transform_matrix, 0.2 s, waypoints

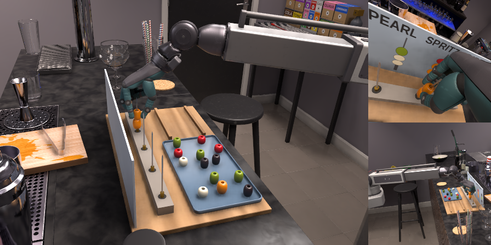R 755 -481 86, 9 11 -99, 81 -59 0, 14, tips 15 33 122, 24 61 123, 6 63 123, -8 29 67, -17 31 59. Base. Camera 1088 220 471, -50 -73 -47, -84 55 4
matrix: 0.583 0.808 0.085 0.755 0.800 -0.589 0.113 -0.481 0.142 0.002 -0.990 0.086; gripper: 0.014; thumb: 0.015 0.033 0.122; index: 0.024 0.061 0.123; middle: 0.006 0.063 0.123; ring: -0.008 0.029 0.067; little: -0.017 0.031 0.059
base: 0.000 0.000 0.000

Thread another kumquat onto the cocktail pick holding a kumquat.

matrix: 0.583 0.808 0.086 0.755 0.800 -0.590 0.112 -0.481 0.141 0.003 -0.990 0.086; gripper: 0.011; thumb: 0.015 0.034 0.122; little: -0.016 0.031 0.060
